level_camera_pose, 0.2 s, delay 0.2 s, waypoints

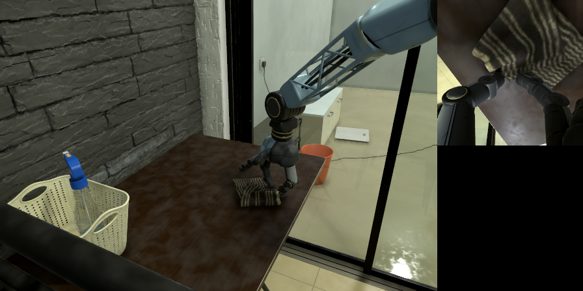R 155 548 834, -4 100 9, -62 -9 78, 18, tips 0 -22 176, 30 125 156, 0 20 179, -30 125 157. Camera 1299, -2 43 90, 100 5 0
R539637459496600509438491578018t500500500i500500500m500500500r500500500

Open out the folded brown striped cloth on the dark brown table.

R539638459495600509435490576019i500499500m500499500
